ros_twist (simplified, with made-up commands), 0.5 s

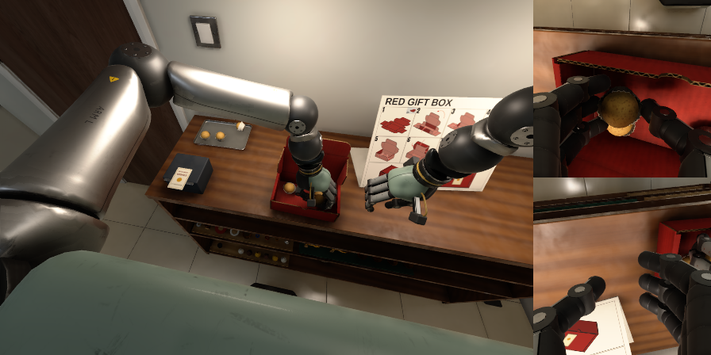R 426 -237 134, 9 13 -99, 1 99 14, 31, tips 0 -25 145, 23 24 147, 0 24 147, -23 24 147. L 448 -86 56, -4 -31 -95, 4 95 -31, 35, tips 0 25 145, 23 -19 146, 0 -27 147, -23 -20 146. Base. Head 11 55. Camera 126 12 604, 56 11 -82, 19 -98 0

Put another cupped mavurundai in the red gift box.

right_twist: {linear: {x: 0.000, y: 0.001, z: 0.000}, angular: {x: 0.00, y: 0.00, z: 0.00}}
right_gripper: {position: 0.031}
right_thumb: {thumb_x: 0.000, thumb_y: 0.000, thumb_z: 0.000}
right_index: {index_x: 0.000, index_y: 0.000, index_z: 0.000}
right_middle: {middle_x: 0.000, middle_y: 0.000, middle_z: 0.000}
right_ring: {ring_x: 0.000, ring_y: 0.000, ring_z: 0.000}
left_twist: {linear: {x: -0.005, y: -0.016, z: -0.044}, angular: {x: 0.00, y: 0.00, z: 0.00}}
left_gripper: {position: 0.021}
left_thumb: {thumb_x: 0.000, thumb_y: 0.000, thumb_z: 0.000}
left_index: {index_x: 0.000, index_y: 0.000, index_z: 0.000}
left_middle: {middle_x: 0.000, middle_y: 0.000, middle_z: 0.000}
left_ring: {ring_x: 0.000, ring_y: -0.003, ring_z: 0.001}
cmd_vel: {linear: {x: 0.000, y: 0.000}, angular: {z: 0.000}}
head: {pan: 0.00, tilt: 0.00}
